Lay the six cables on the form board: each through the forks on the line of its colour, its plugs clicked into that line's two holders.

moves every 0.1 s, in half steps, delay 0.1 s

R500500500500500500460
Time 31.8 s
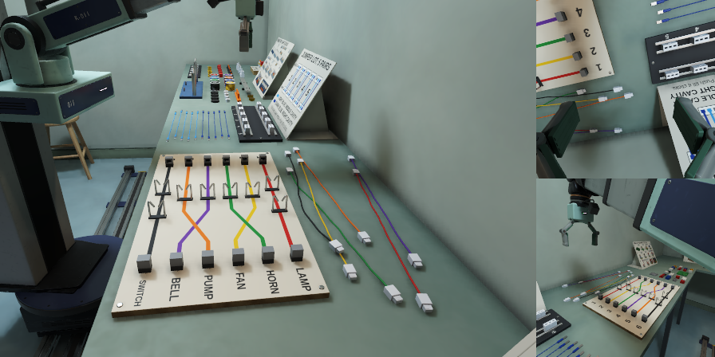C526 R482528513500600500503500600096e458480514

R508514498500488500460
R517538495502472499460
R529560492503454497500
R535574490503444497500
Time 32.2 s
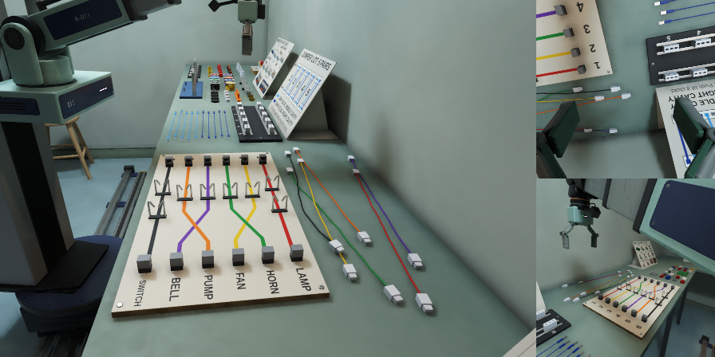C526 R483532512500600500494500600096e459482513

R536578488503438497500
R538580487503436497460
R538580487503436497460
R538582489503436497500
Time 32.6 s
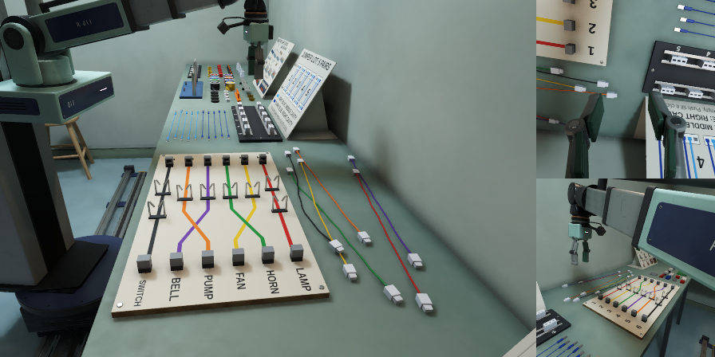C526 R490545510501600503459498591045e464492510

R538582489503436495500
R538580489503436495500
R538580487503436497500
R538580487503436497500
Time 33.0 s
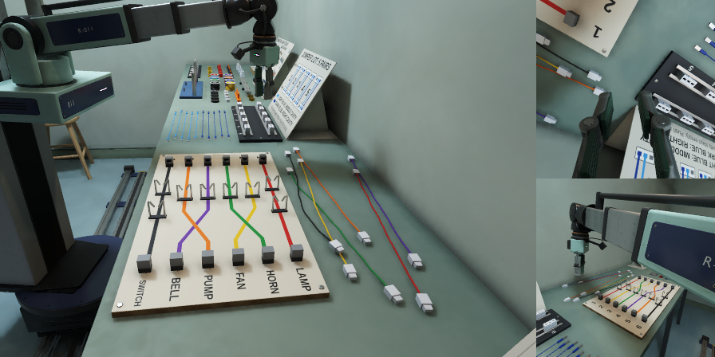C526 R496559508501600505428497569028e470504507

R538580487503436497500
R538580487503436497500
R538580489503436497500
R542578488503436497500
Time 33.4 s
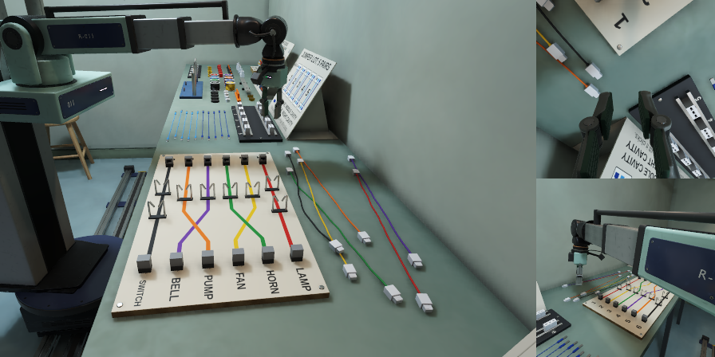C526 R503574505500600508406497534028e478519503

R548574484503436497500
R555568482503438495500
R557558482503442497500
R551546483503450497500
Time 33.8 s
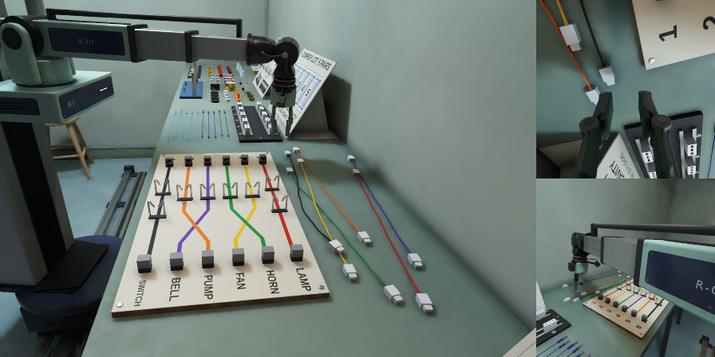C526 R511585503499600510400499502028e485527501

R538530487501464498500
hold
hold
hold
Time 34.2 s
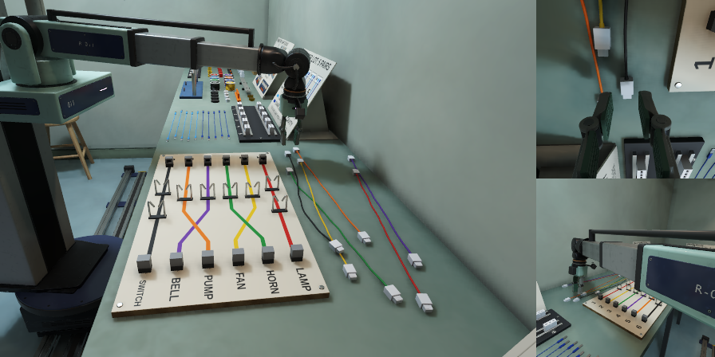C526 R517590501498599510402500482028e493533498

R500502500
R499524498
R497546497
R497556497
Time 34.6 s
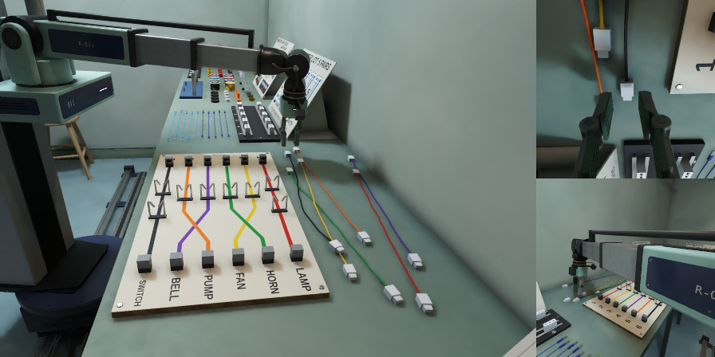C526 R517592501498599510402500482028e493533498

R498550499
R498532501
R500516500
hold
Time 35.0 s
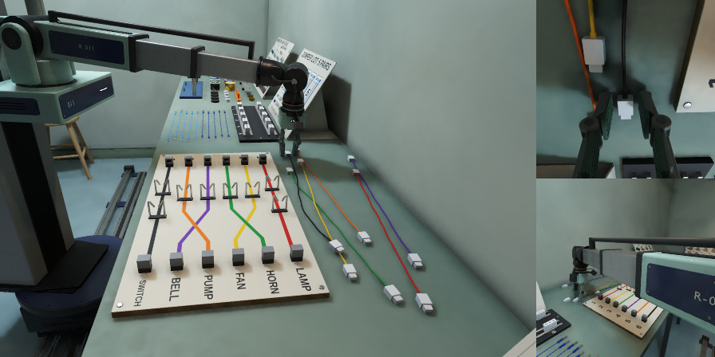C526 R516600501498599510402500482028e493541498

hold
hold
R500500500500502500472
hold
hold
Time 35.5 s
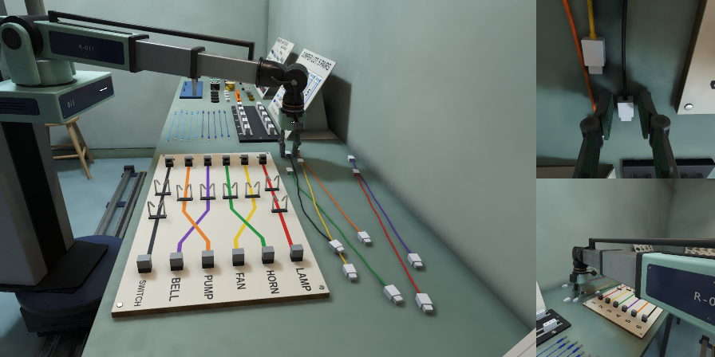C526 R516600500498599510402500482020e493541498

hold
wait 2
R495472483
R490448463
R479430433
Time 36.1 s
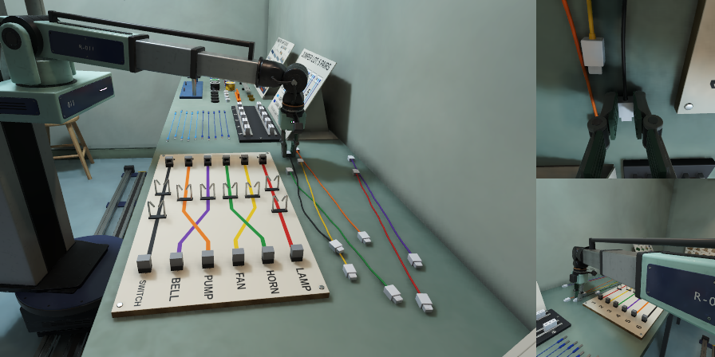C526 R516600500498599510402500483016e492541498

R472436410
R463458390
R455480384
R436494391
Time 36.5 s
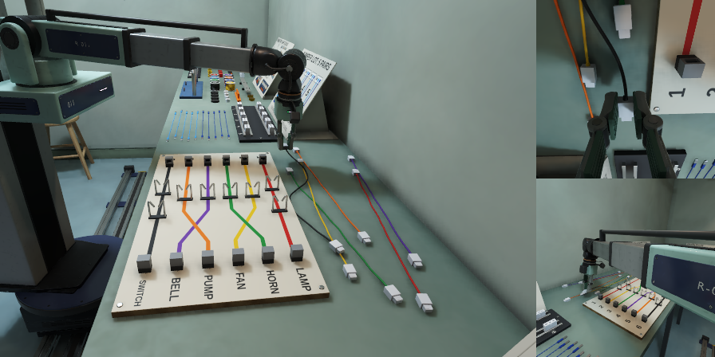C526 R512589487499599510402500483016e488531486

R417500405500502500500
R395500430
R379500449
R374500465
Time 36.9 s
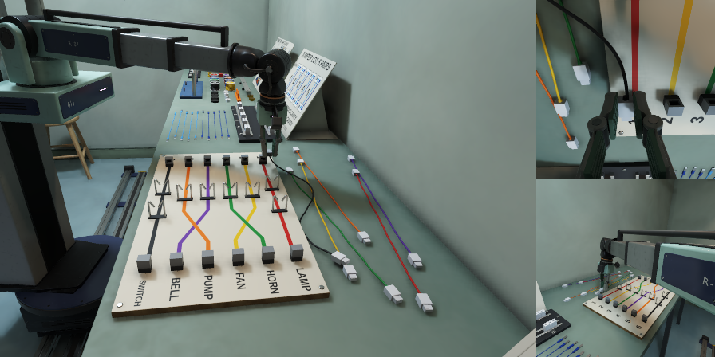C526 R499588470499599511401501483016e476531472

R369500471
R370500474
R370500473498502501500
R370500474
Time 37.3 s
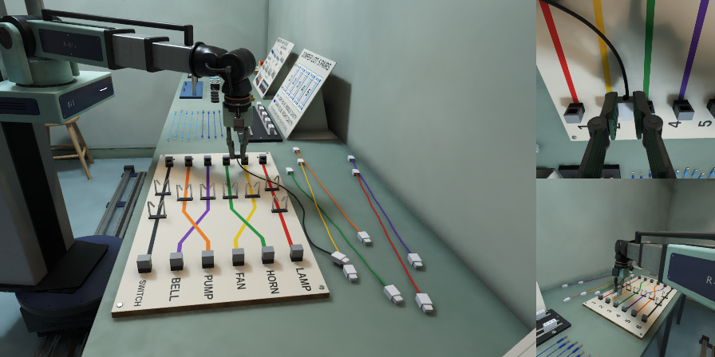C526 R474588464499599511401501484016e449531468

R370500473
R370500475
R372502474
R376510475
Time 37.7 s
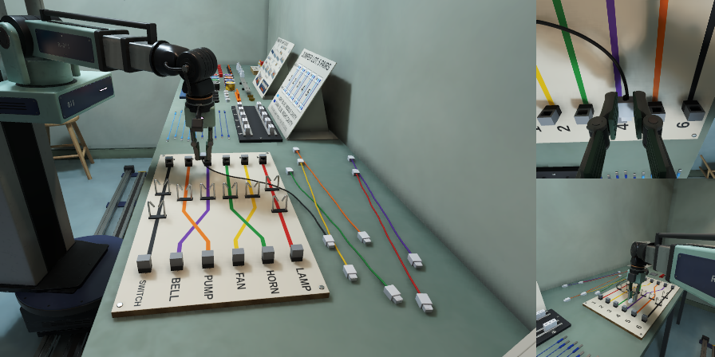C526 R452588460499599510401501484016e428531466

R388520478
R423530491
R457534504
R486526510
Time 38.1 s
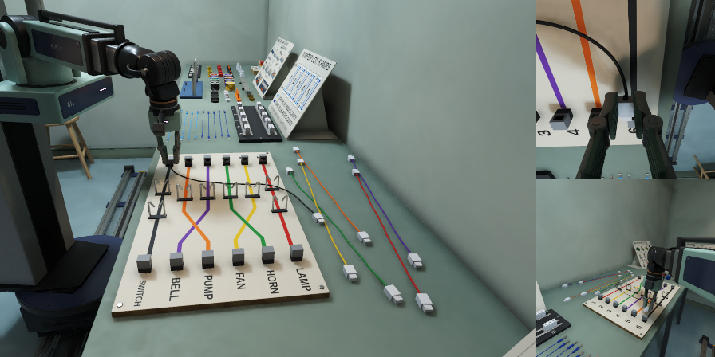C526 R435592458499599510401501485016e414534465

hold
R501504502500502500500
hold
hold
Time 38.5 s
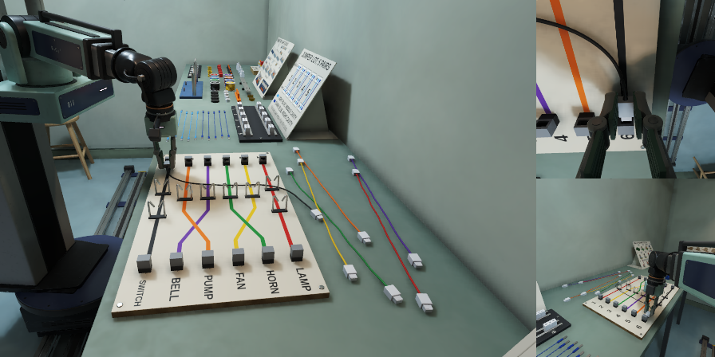C526 R434594459499600510401500485016e413535466

hold
R501500504
R500500508
R499500513
R498500515
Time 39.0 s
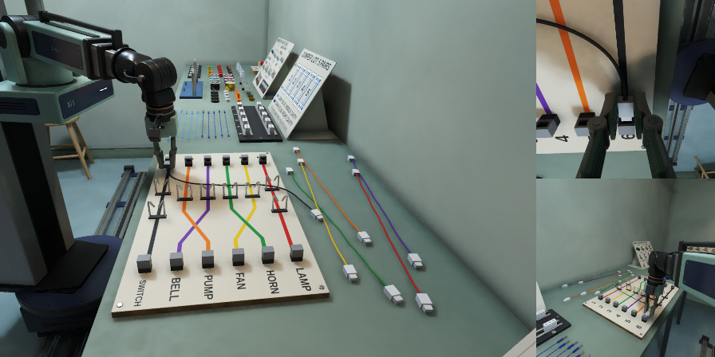C526 R434594459499600510401500485016e413535467

R497500518
R496500522
R494500524
R495500526
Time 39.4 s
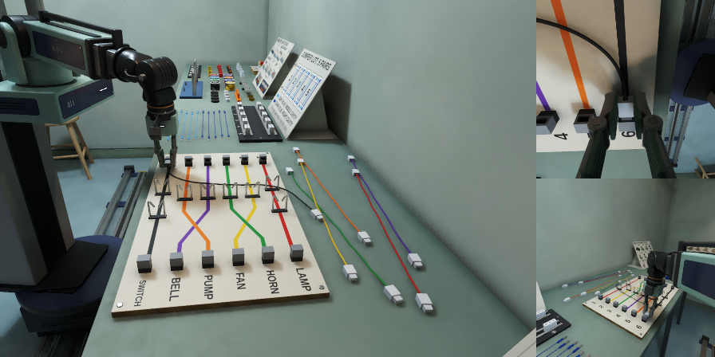C526 R434594461499600509401501485016e413535469

R496500524
hold
hold
R498500507
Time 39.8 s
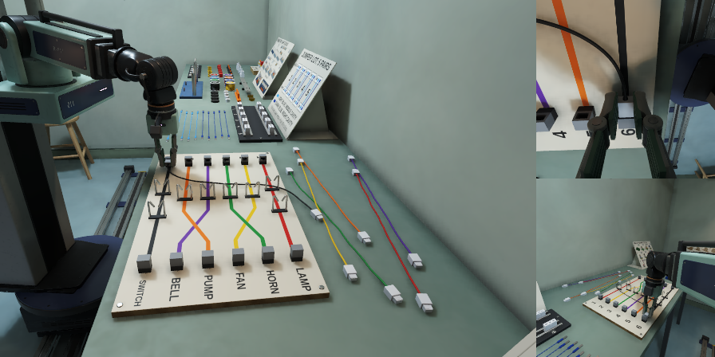C526 R434594462499600508401500485016e413535470

R501500496
R500500494
hold
R501500496
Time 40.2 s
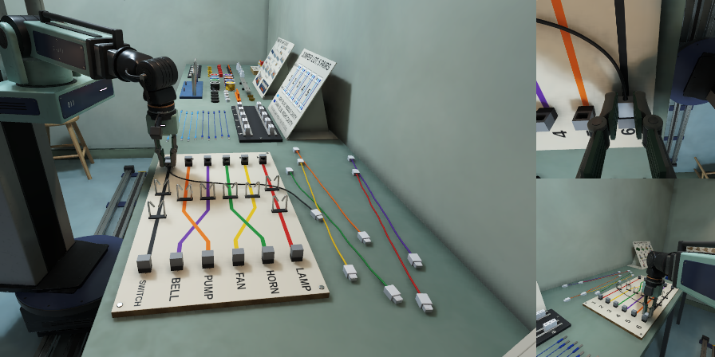C526 R434594462499600510401500485016e413535469

hold
hold
R500500500
hold
hold
hold
R500500500500500500500
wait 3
R500500500500500500512
hold
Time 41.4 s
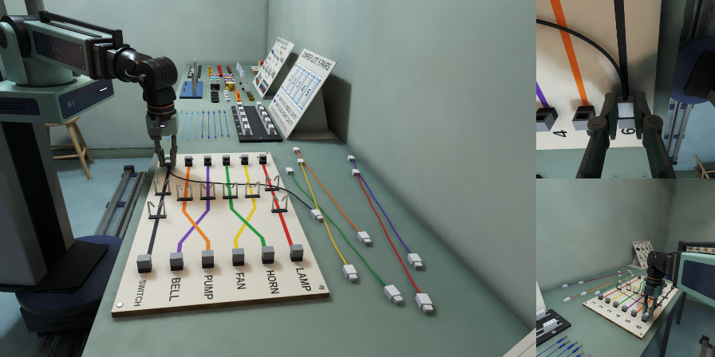C526 R434594462499599510401501485016e413535469

hold
hold
hold
hold
R501492498
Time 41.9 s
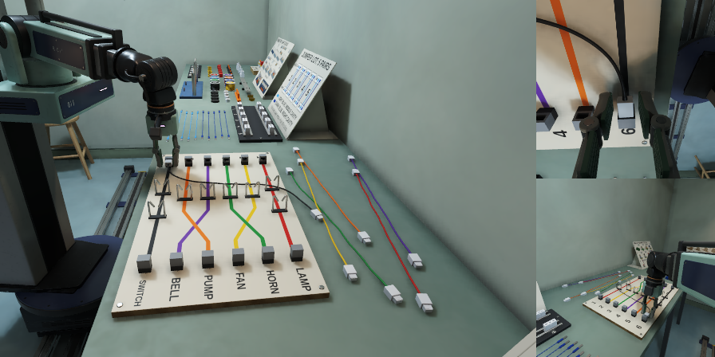C526 R434594462499599510401501485028e413535469

R509462493498496501500
R525436485498494501500
R565434467496490499500
R606456449496488499500
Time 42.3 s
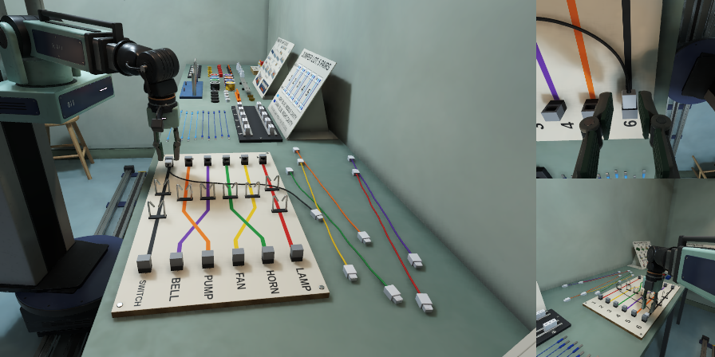C526 R436588460499600509401500483028e414531468

R638478436496486499500
R651492430498486499500
R653498430498488499500
R653500430496488499500
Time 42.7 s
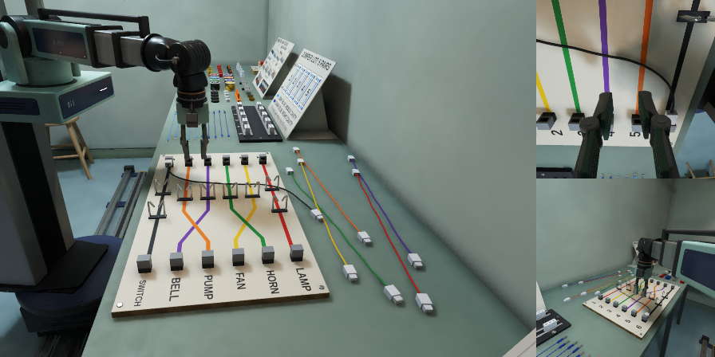C526 R461583448498600507403500475028e440526456

R653500430495488497500
R653500430495486497500
R653500430495486497500
R653500430495486497500
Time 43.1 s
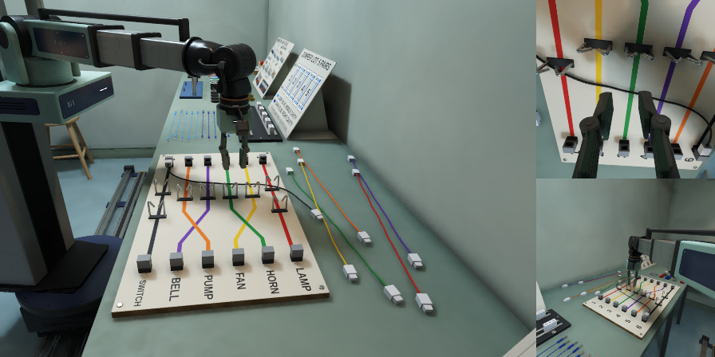C526 R487583435499600504406500467028e465526445

R653502432495488497500
R649504431495488497500
R645516434496488499500
R632526438496488499500
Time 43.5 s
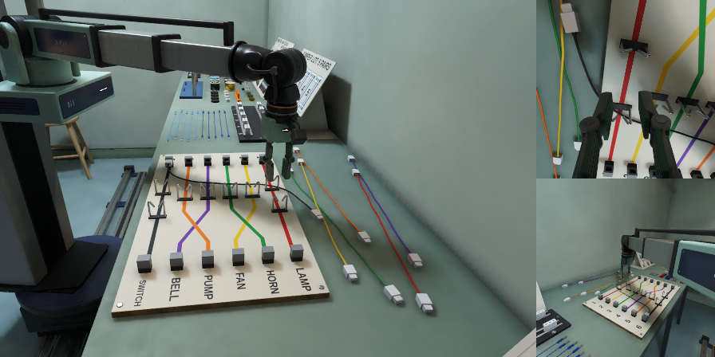C526 R512584423499600502408500460028e490527434

R605534452498490499500
R572530467
R537520483499496498500
hold
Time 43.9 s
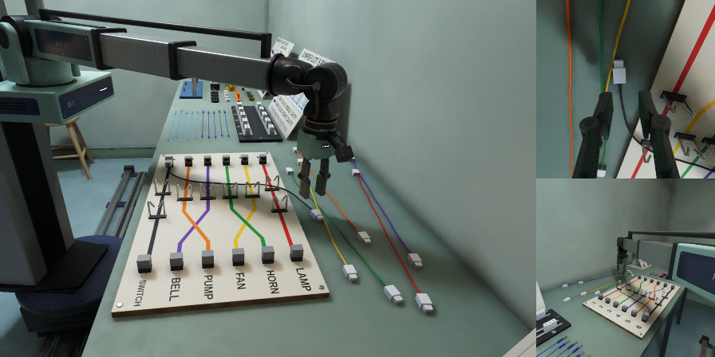C526 R527589416499600501410500456028e505532428

hold
hold
R501524502
R503548503
R503560503
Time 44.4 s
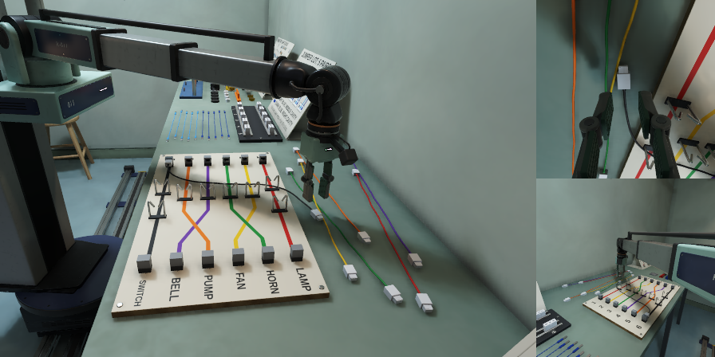C526 R527590416500600500410500456028e505532427

R503552503
R501530502
hold
R500504500
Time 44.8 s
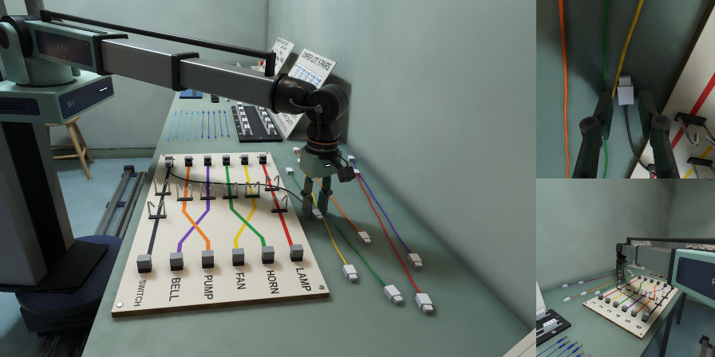C526 R527599417500600500410500456028e505541428

hold
hold
R500500500500502500472
hold
hold
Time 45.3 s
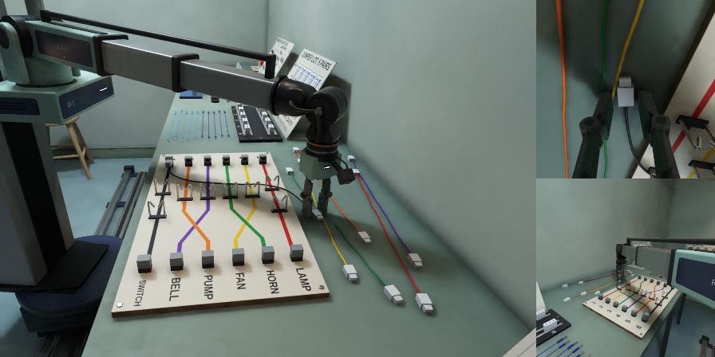C526 R527600417500600500410500456028e505541428

hold
hold
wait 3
R496464501498500499500
R495428504
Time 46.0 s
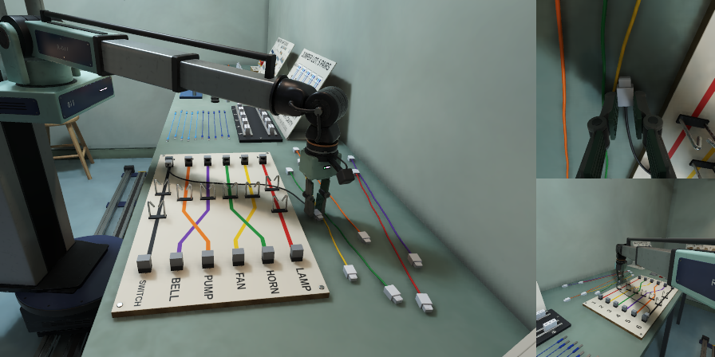C526 R527600417500600500410500457016e505541428

R491390505495502497500
R490374503
R493364496495504497500
R493360491495504497500
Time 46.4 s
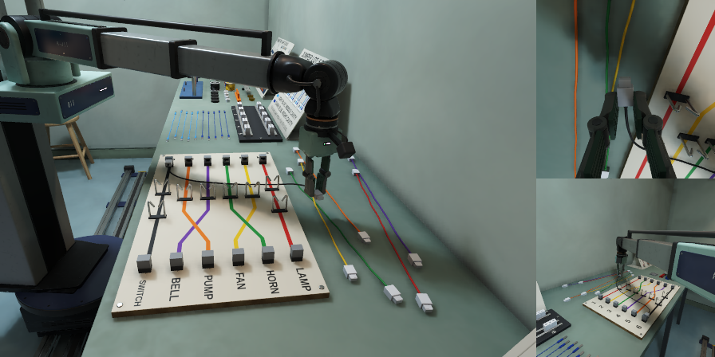C526 R526582417501600498410500457016e503522430

R492360488493504498500
R490368480
R476398451496506499500
R460432418498508501500
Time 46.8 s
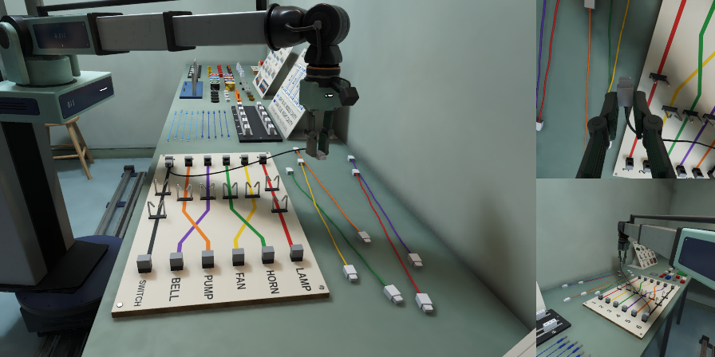C526 R525558415503600495409500459016e501503429

R442466392500510500500
R431486382500510500500
R422494385500512500500
R414496389500512500500
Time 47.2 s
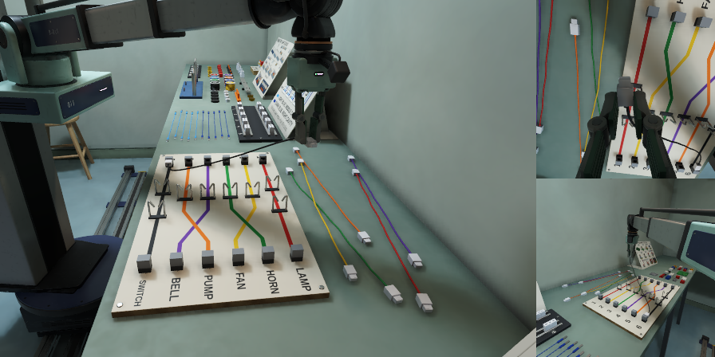C526 R516552400502600494407500464016e494499416

R408496395500512500500
R403498399500512500500
R397498407498512501500
R390498413498510501500
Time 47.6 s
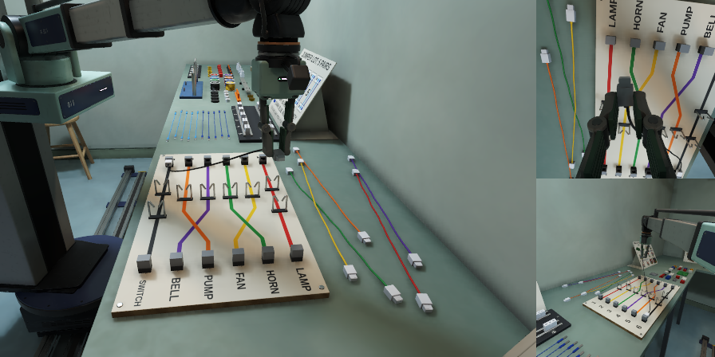C526 R499552380502600494404501471016e476498397

R384498421498510501500
R379498426500510500500
R378500435500512500500
R375502440501512502500
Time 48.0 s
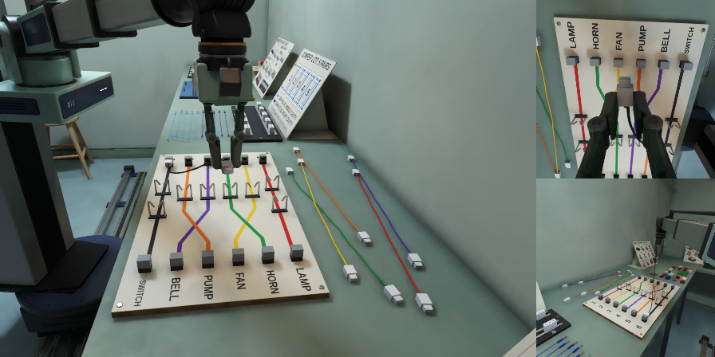C526 R482551368502600494403500476016e463498389

R375512446501510502500
R381530446501508502500
R404564448500506500500
R436594450
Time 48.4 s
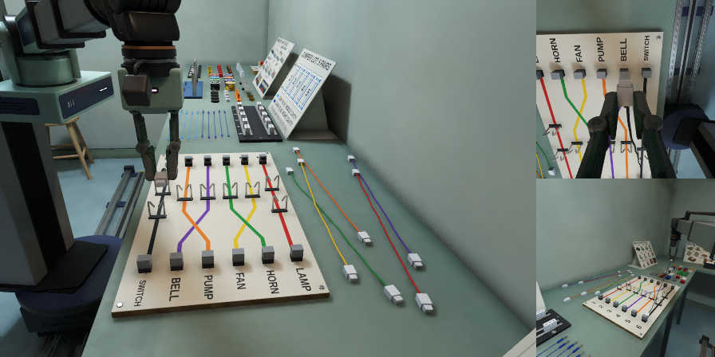C526 R458554358501600494401500483016e440502379

R469618457
R489628468
R495622497
R494606531
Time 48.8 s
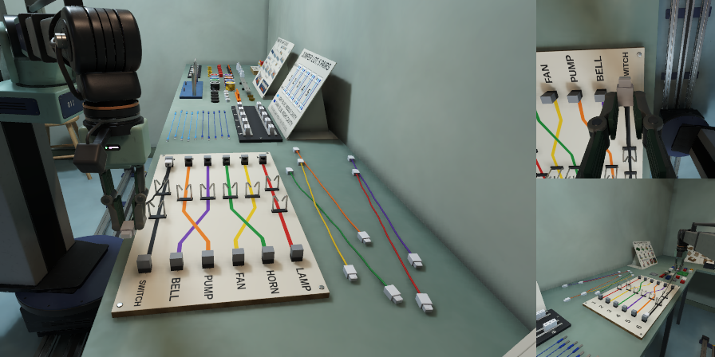C526 R452571351501600494401500484016e436515375

R488574574
R481546607
R478534621
R478536614
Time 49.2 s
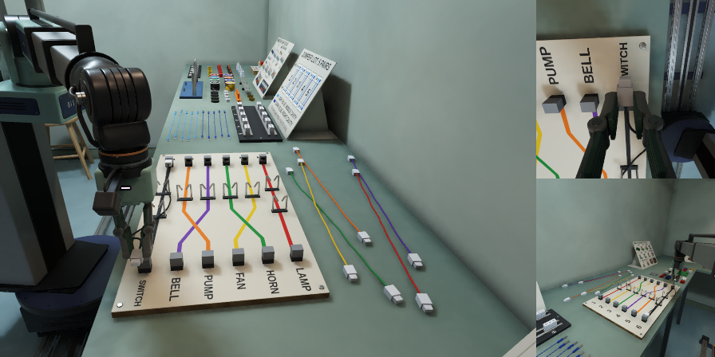C526 R451586360501600494401500484016e434528384

R487542570
R496542528
R502530499
hold
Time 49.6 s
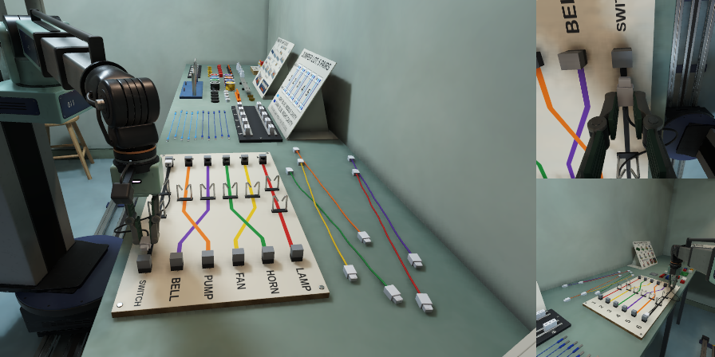C526 R448593375501600494401500484016e431535397

hold
hold
R499500498
R500500494
R503500489
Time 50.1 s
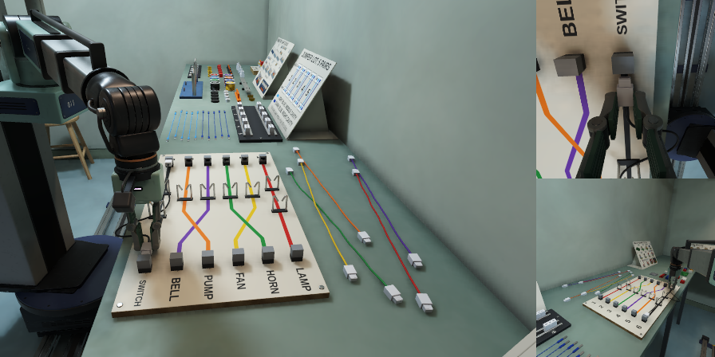C526 R448594374501600494401500484016e432536397

R504500484
R505500480
R504500478
R505500474
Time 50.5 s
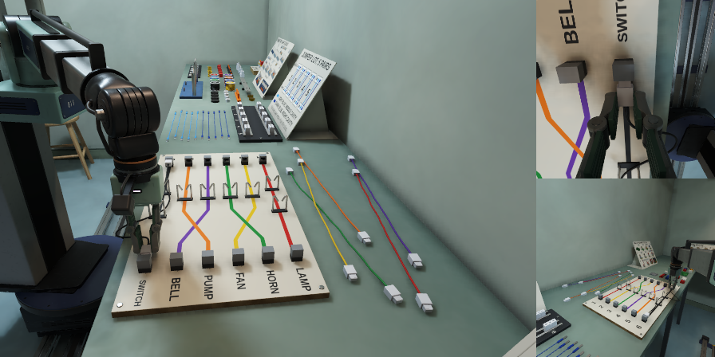C526 R449594372501600495401500484016e432536394

R506500471
R505500474
hold
hold
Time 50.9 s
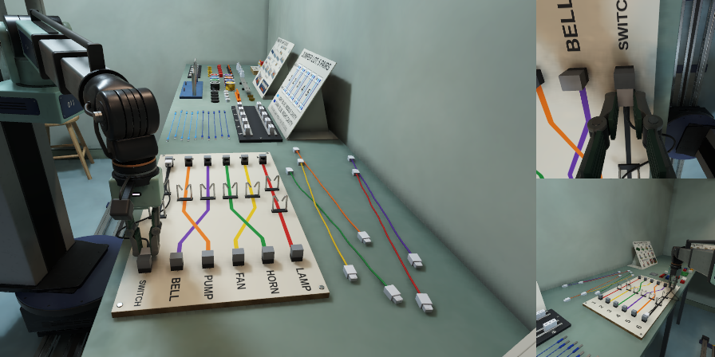C526 R449594370501600496401500483016e433536392

R500502494
R499502504
R500500506
hold
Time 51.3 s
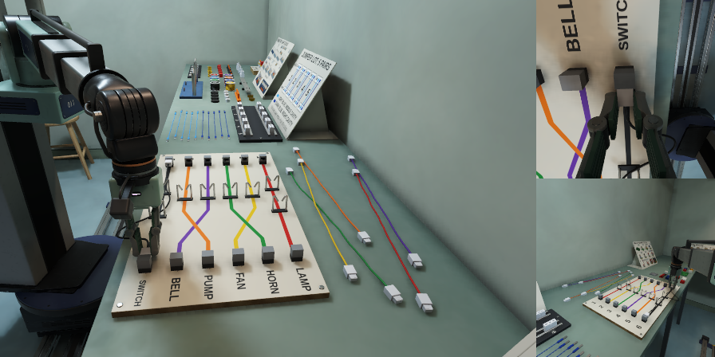C526 R449594370501600494401501483016e433536392

hold
R497500503500502500512
hold
hold
R497500505501500502500
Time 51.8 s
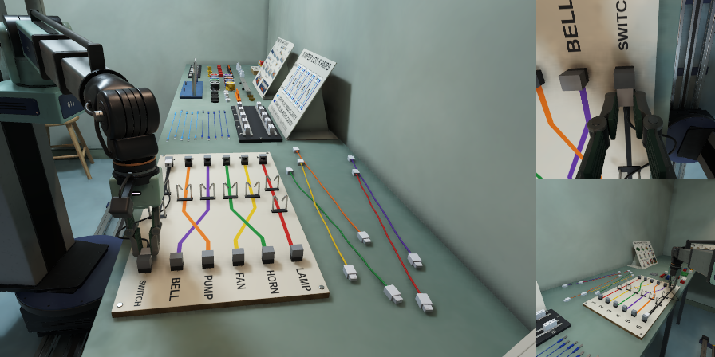C526 R449594371502600494401501484027e432536394

R501500502
hold
R503480503
R507446510
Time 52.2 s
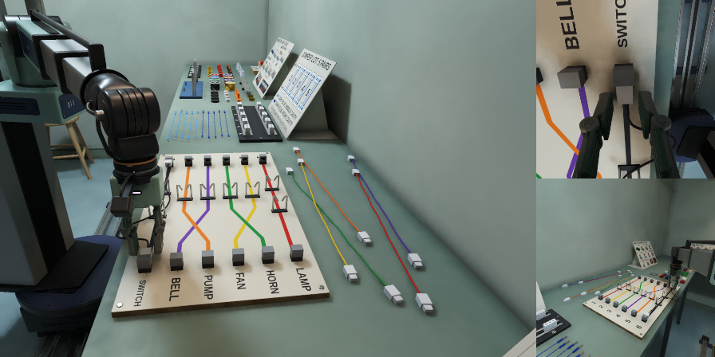C526 R449594371501600494401500484028e432536394

R526430540
R553442583502502499500
R576468620
R587488639
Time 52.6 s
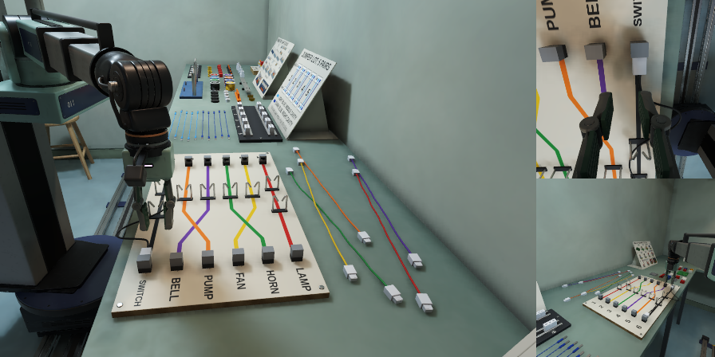C526 R456584382501600494401500485028e439527403

R591496645502502501500
R593500646504502501500
R593500646
R591500647504502499500
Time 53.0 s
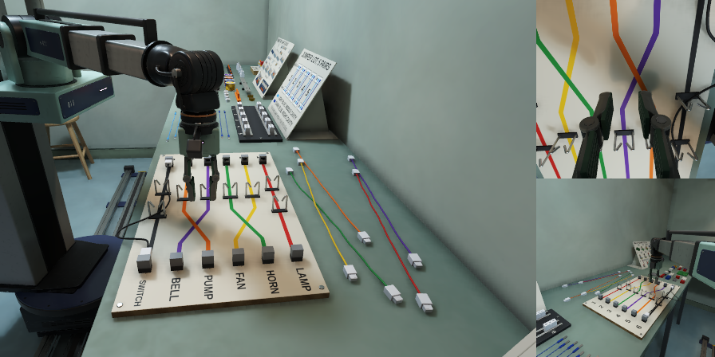C526 R470583403500600495401500486028e449526419

R591500647
R593500646504502499500
R593500646
R593500646504502501500
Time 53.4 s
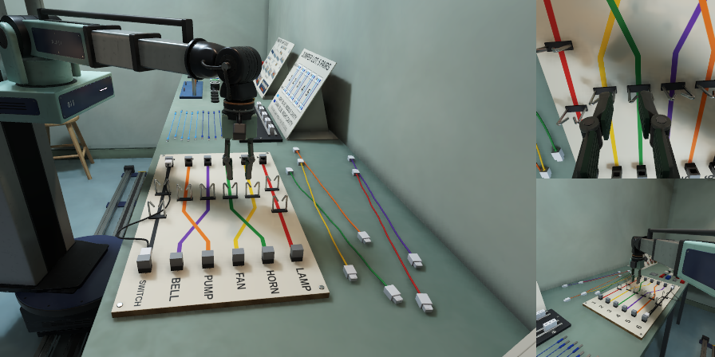C526 R486583428500600497401500487028e463526440

R591500647
R593500646
R592502647504502499500
R593502646
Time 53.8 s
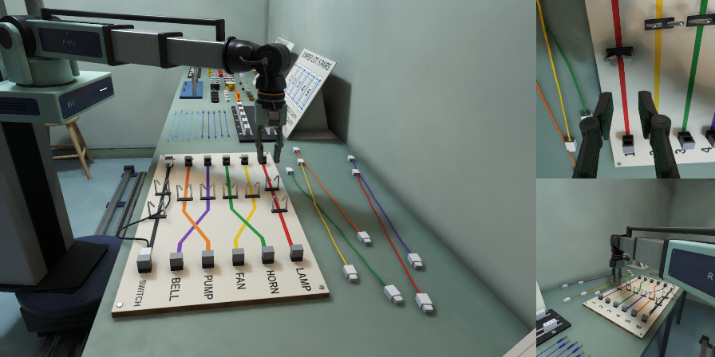C526 R505583455500600498401500487028e481526465

R591508645504502499500
R587518639502502499500
R576528620502502499500
R557534590502502499500
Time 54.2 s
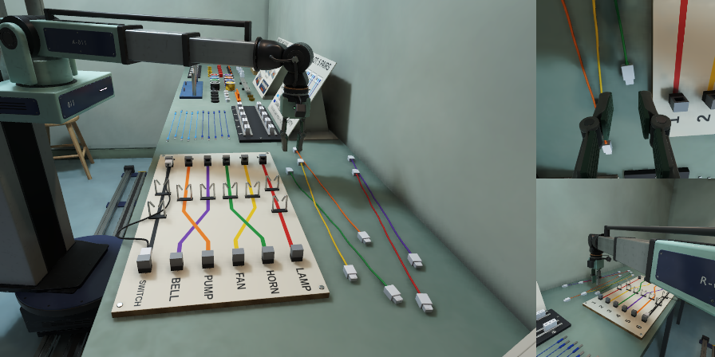C526 R520586479500600499401500489028e495529484

R537528556
hold
R505508511502500499500
R501502502
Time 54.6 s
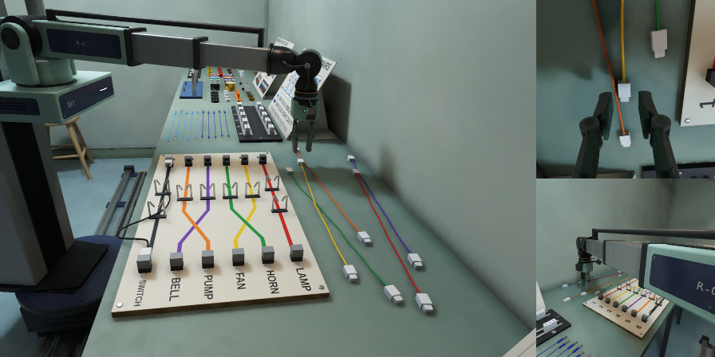C526 R525589486500600499401500489028e500532490

hold
hold
R502524499
R504546499500502500500
R504558499
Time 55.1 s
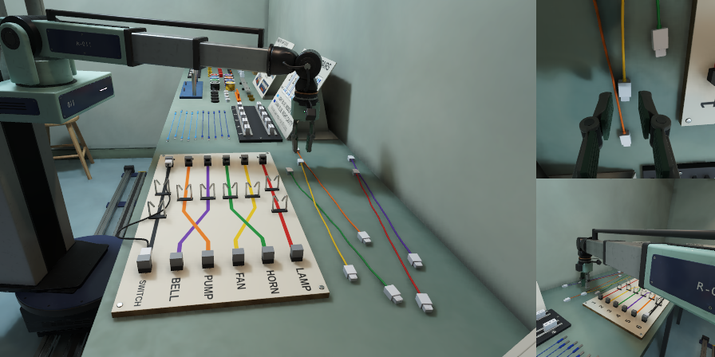C526 R525590486500600500401500489028e500532490

R502550499
R500532500
R500516500
hold
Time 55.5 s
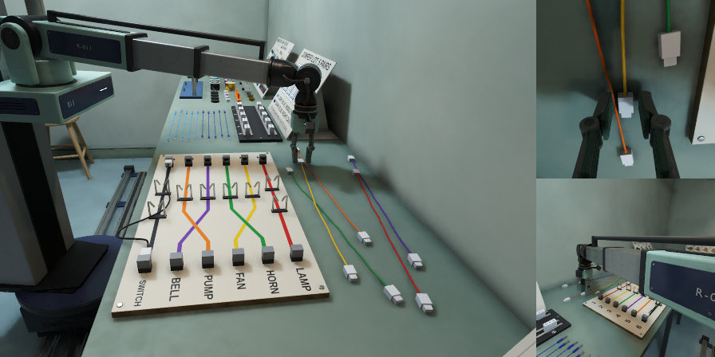C526 R525599486500600500400500490028e500540490

hold
hold
R500500500500500500472
hold
hold
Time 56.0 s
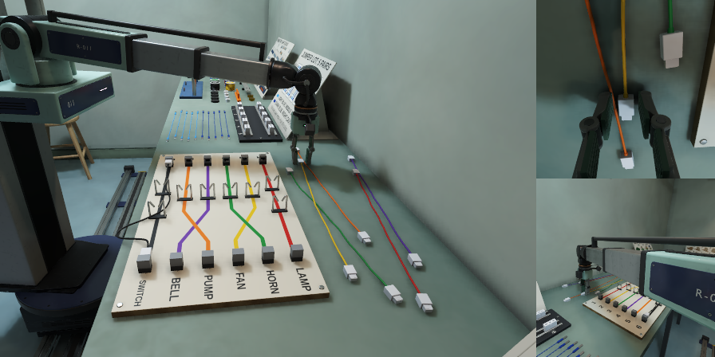C526 R525600486500600500400500490027e500541490

hold
hold
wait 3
R487474491500498500500
R473448479
